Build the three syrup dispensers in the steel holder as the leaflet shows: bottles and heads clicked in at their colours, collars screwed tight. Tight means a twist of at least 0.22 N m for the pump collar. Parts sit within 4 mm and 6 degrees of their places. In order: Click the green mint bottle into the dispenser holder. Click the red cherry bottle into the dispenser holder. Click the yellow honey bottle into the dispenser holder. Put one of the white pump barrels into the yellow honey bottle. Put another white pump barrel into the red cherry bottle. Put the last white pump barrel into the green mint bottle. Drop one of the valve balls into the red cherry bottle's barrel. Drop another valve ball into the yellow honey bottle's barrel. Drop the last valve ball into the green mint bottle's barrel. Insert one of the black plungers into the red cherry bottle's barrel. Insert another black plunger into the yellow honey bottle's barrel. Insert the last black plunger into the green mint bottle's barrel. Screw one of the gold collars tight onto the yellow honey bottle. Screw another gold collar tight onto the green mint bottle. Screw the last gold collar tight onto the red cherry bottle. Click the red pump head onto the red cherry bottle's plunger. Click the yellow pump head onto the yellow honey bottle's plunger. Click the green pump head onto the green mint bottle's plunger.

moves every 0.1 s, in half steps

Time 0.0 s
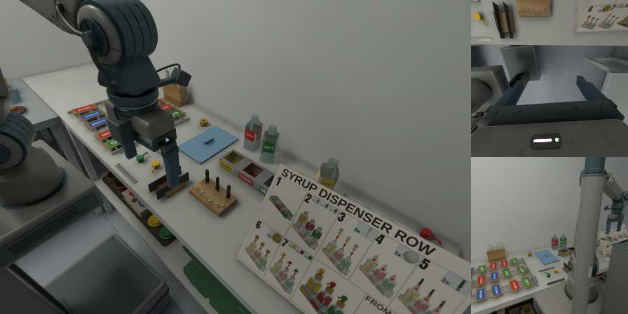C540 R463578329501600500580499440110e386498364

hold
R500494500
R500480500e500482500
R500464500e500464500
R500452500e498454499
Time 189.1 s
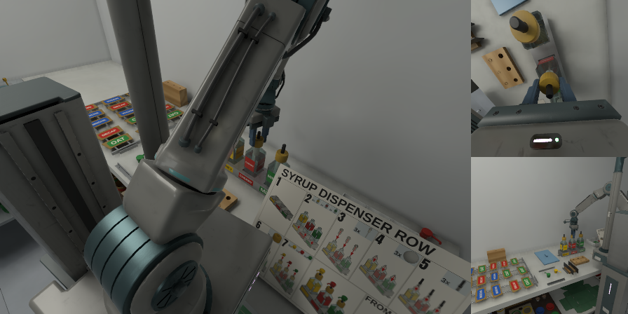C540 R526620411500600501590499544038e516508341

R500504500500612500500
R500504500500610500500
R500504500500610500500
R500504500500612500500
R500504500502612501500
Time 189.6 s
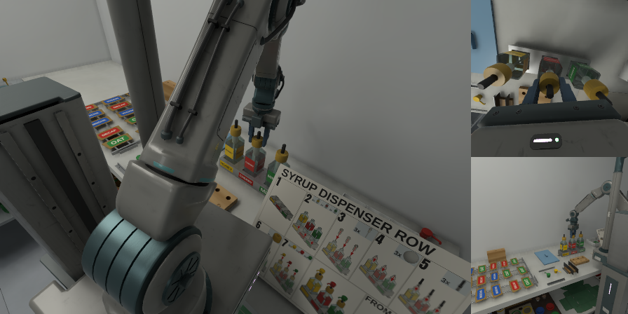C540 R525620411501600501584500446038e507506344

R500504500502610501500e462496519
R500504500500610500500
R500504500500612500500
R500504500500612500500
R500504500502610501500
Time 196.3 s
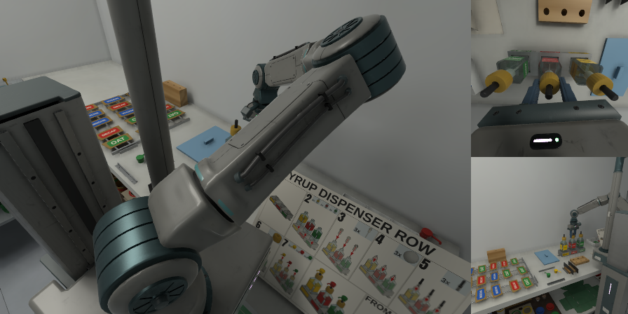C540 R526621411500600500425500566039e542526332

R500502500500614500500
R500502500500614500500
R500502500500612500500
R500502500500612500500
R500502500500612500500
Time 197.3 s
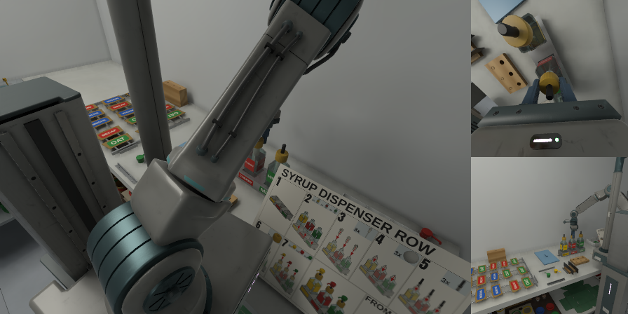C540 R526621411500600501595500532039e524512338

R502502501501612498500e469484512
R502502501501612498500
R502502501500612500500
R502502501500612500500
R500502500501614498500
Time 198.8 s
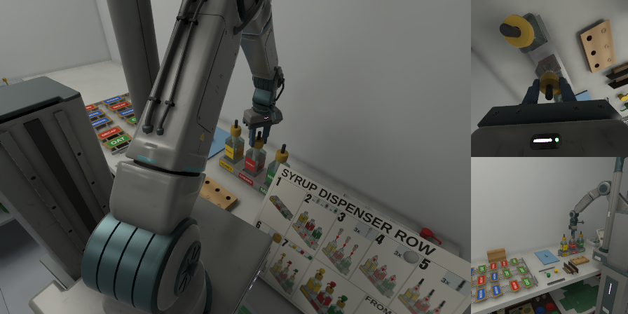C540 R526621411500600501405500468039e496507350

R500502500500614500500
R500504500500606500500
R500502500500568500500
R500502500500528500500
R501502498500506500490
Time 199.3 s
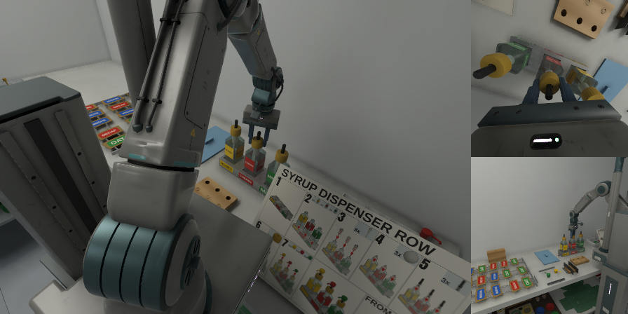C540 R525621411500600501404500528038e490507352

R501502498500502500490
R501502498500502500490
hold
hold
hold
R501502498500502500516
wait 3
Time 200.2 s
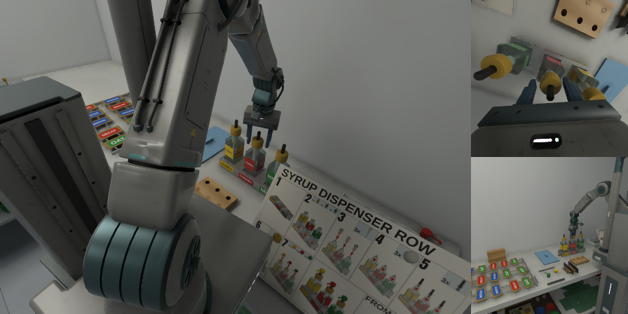C540 R526622411500600501404500529054e490507352

hold
hold
R500500500500454500500
R501500498500406500500
R504500498500388500500
R501500498500396500500
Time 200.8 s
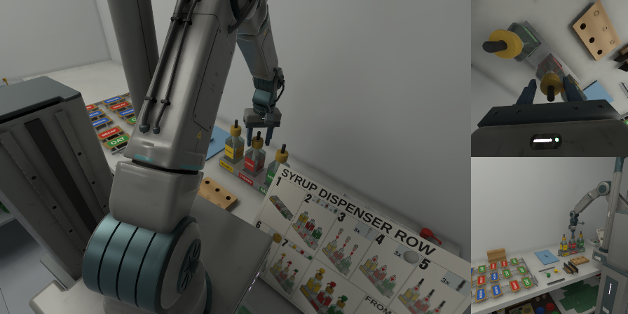C540 R526622411500600501403500475054e495507350

R500498500500434500500
R500498500500476500477
hold
R502500501501500498500
hold
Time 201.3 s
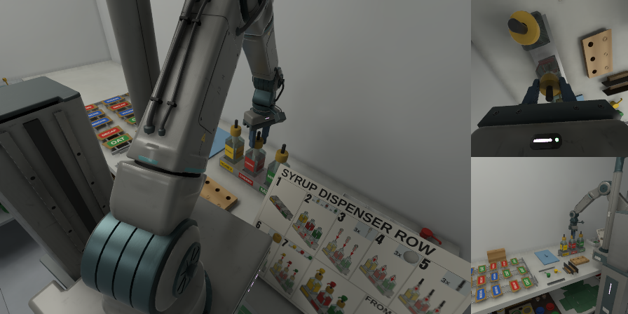C540 R526621410500600500415500447039e497506349

R503500502501508498500
R503502502501540498500
R503502502500576500490
R503502502500596500500
R503502502501594498500
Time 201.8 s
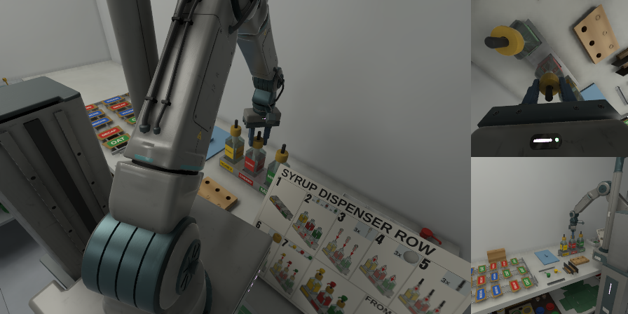C540 R526621411500600501401500487039e493507351

R501502498500562500500
R503502500500528500500
hold
hold
hold
hold
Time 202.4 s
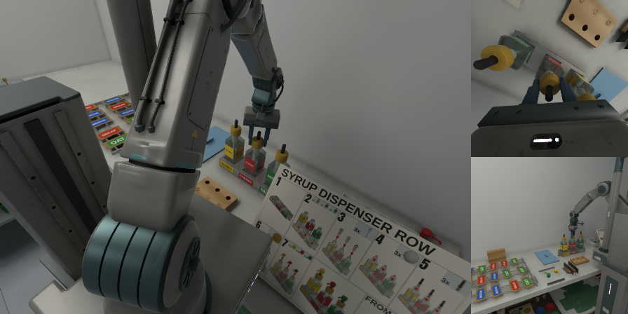C540 R525622411500600501401500512039e491507352

R503502500500506500515
hold
hold
hold
hold
hold
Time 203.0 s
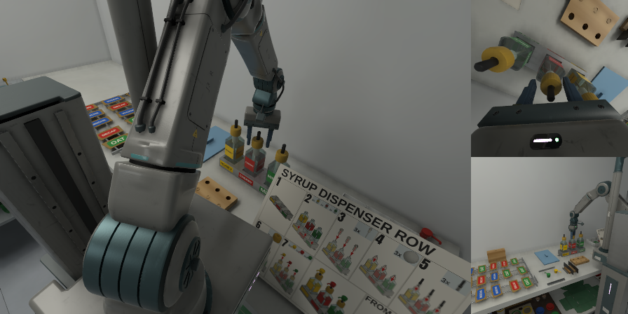C540 R526622411500600501401500514054e491507352

R500478500
R501452498500498500500
R509424494498494499500
R524412487497490500500
R545418478496484499500
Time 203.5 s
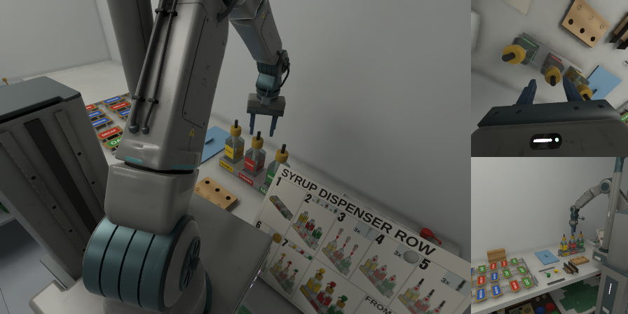C540 R528608410500600500401500510054e490502346

R568436467493476500492
R584464459492470501500
R593492456490466500500
R596510455491464499500
R596518455491464499500
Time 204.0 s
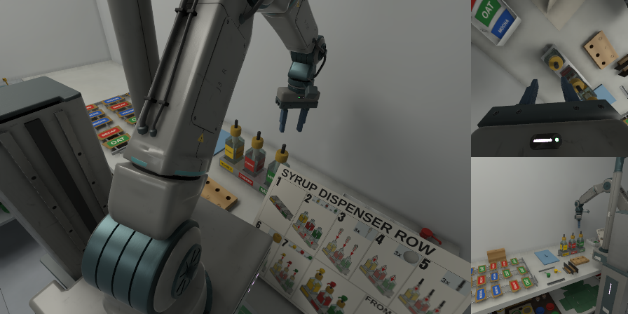C540 R550600399502600492402500482046e500502342

R594520454491466496500
R595522453491466496500
R596520455491466496500
R596520455491466496500
R596520455493464495500
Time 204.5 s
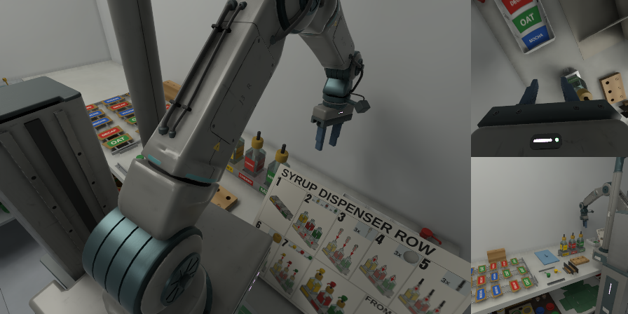C540 R576605387508599485412500452046e514508342

R596520455495464494500
R597520457493466493500
R597520457493466493500
R597520457493464493500
R597520457493464493500
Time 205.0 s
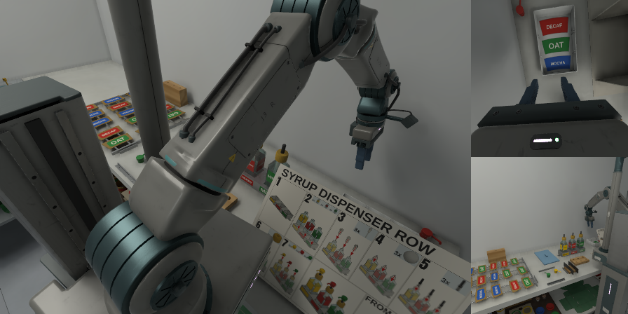C540 R603611376519597484433501426046e527516340

R596520458493466493500
R596520458496466492500
R596518458497466490500
R597518457497466490500
R596520458497464490500
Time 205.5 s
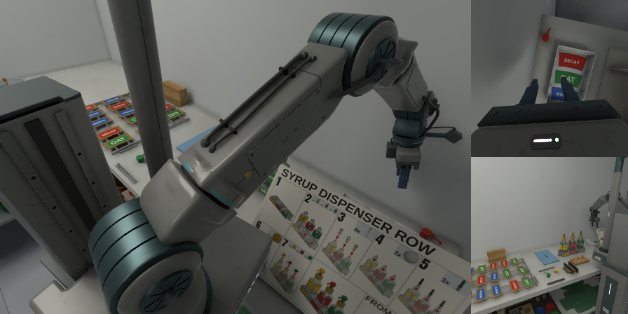C540 R629616364531594487460501408046e540525333

R596522458497464490500
R594528462497466490500
R590536464500468490500
R579554468501472491500
R566570473500476493500
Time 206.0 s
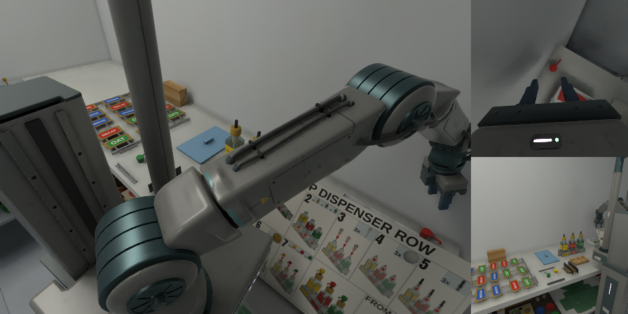C540 R654625354541591496489501401046e554540323

R544580483499482494500
R527580490501488496500
R512566497
R507548497500496497500
R501526498
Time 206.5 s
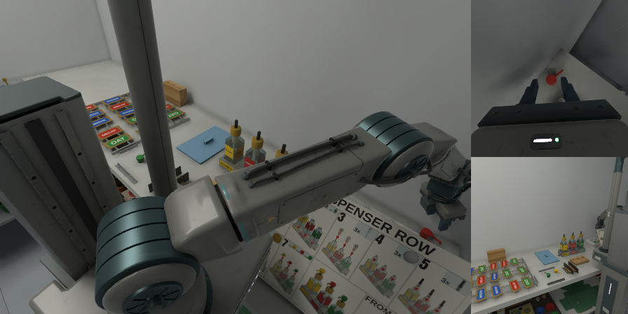C540 R661644351544590500500501400046e560556321

hold
hold
hold
R501524498502504501500
R502546497500506503500
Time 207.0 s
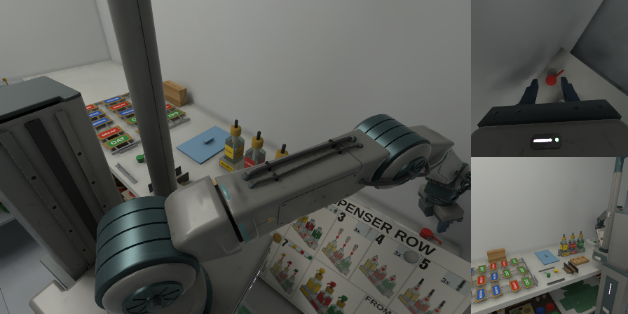C540 R661646351545589500499501400046e561558321

R500556497499504502500
R500548500
R498536499
R498528499
R500516500
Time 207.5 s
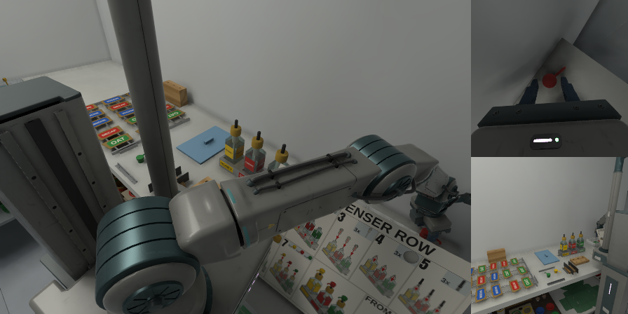C540 R661658351544590499497500400046e562567322

R500508500
hold
hold
R500500500500500500460
R500500500500500500460
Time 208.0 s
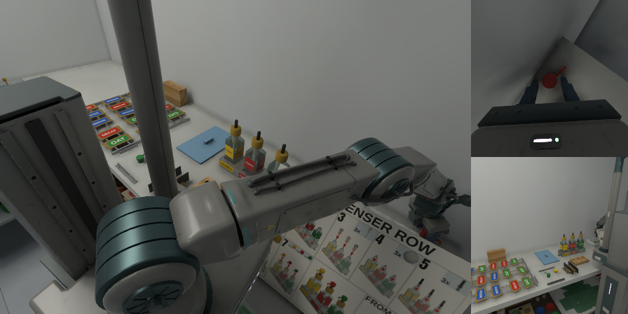C540 R661659351544590499497500400041e562569322

R500500500500500500460
hold
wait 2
R498474499
R497448498
R491418491
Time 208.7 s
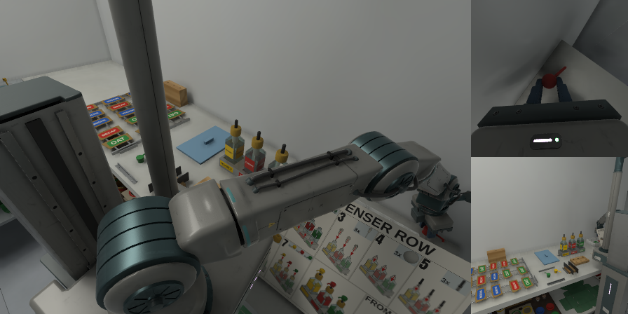C540 R661654351544590499497500400027e561563322

R484404484
R475396477
R463402469
R458406460
R452412453
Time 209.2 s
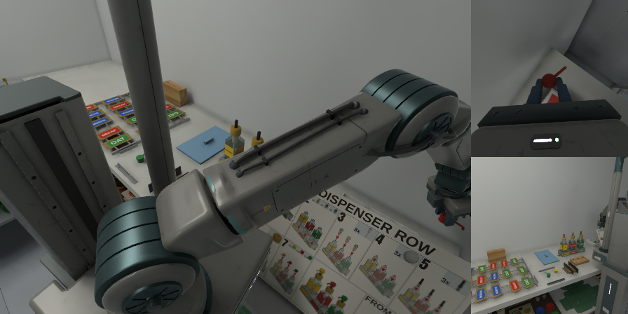C540 R654628344545590499497501400027e555535317

R444418450
R441424448
R444436448
R451452452
R464482467
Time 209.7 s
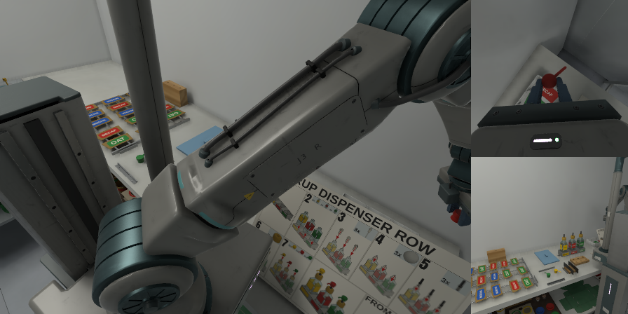C540 R639610330544590499497501400027e542511308

R478508479
R491514491
hold
hold
B499500501
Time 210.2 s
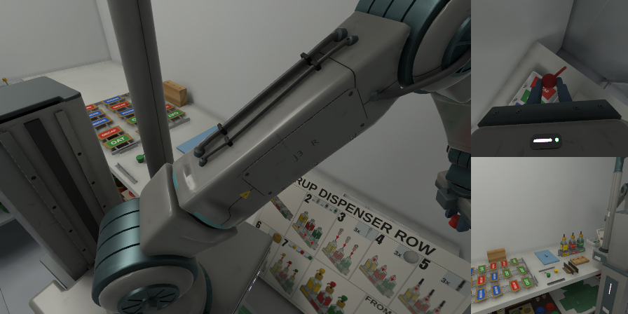C540 R636611328544590499497500400027e540510307

R500502500 B494500508
B483500521
R496498505 B471499538
R494496508 B459498553
B451497563
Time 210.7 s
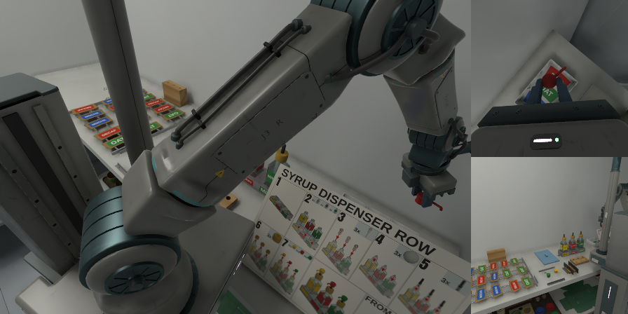C540 R623611351544590504507501400027e529510321

R496498502 B445496568
R497498500 B441496573
B440496573
B442496571
B447496566
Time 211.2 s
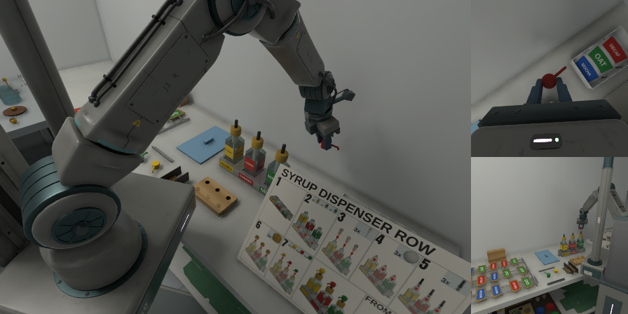C540 R573611405542590515533500406027e492510352

B454497556
B463498543
R504500495 B474499529
B486499516
R506502495
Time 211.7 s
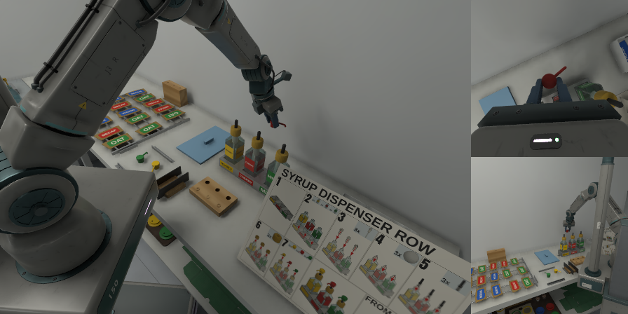C540 R540611429539590521547500412027e467510364

hold
hold
hold
hold
hold
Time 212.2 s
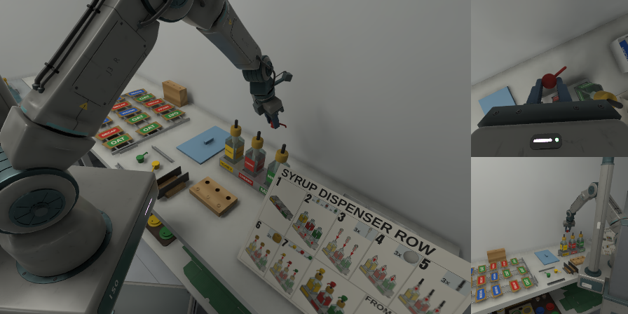C540 R541611428539590521547500412027e468510364

hold
R499490498500518500500 B500500500
R499480494500536500500
R495470489500550500500
R492468484500562500500
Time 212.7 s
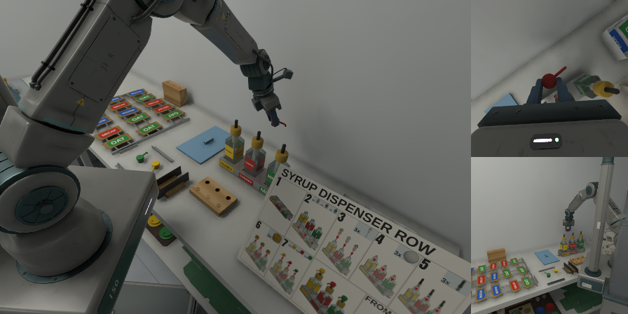C540 R540608427542590512526501403027e462509368

R486468480500568500500
R483472477497570499500
R479474474497570499500
R478478473500570500500
R476480472500570500500
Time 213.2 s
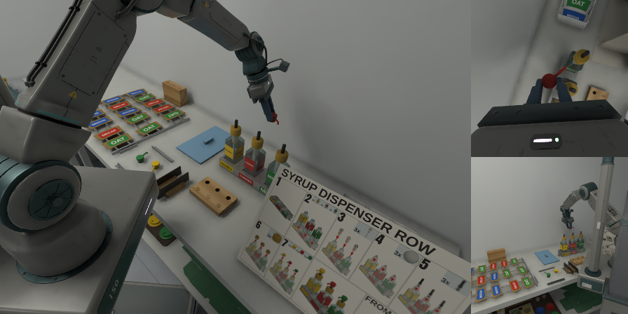C540 R536600421541590484462501407027e452512377

R476482472500572500500
R472484473500572500500
R472486473500570500500
R472492473498568501500
R474500477498564501500
